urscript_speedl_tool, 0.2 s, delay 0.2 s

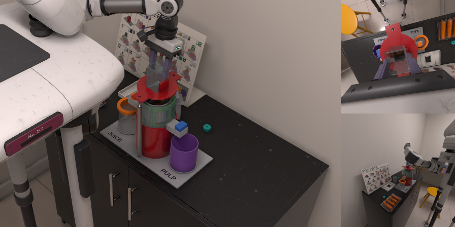R 6 930 1268, -12 98 -13, -74 0 67, 46. Base. Camera 1267, 3 66 75, 100 -5 0

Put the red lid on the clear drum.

speedl(in_tool([-0.006, 0.001, 0.039, 0.00, 0.00, 0.00]), a=5)
rq_move(167)
set_base([0.000, 0.000, 0.00])
